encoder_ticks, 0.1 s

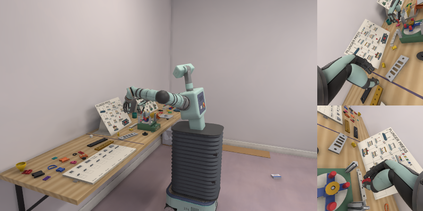R joints 74 32 -45 101 82 -96 58, 537 16 157, 0 0 -100, 75 67 0, 6, tips 13 29 104, 21 46 105, 5 48 105. L joints 119 113 -103 113 128 -61 8, 465 388 251, 0 0 -100, -88 48 -1, 23, tips 12 -22 105, 20 -57 105, 6 -57 105. Torso joints 190. Base. Camera -419 1827 687, 38 -90 -22, -92 -39 1
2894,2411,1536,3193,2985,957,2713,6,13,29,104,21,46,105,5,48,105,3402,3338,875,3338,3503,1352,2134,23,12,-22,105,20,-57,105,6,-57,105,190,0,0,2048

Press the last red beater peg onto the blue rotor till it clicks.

2883,2428,1544,3237,3046,965,2639,0,15,41,100,19,39,103,5,43,103,3402,3337,875,3338,3503,1352,2134,23,12,-21,105,20,-57,105,6,-57,105,190,0,0,2048
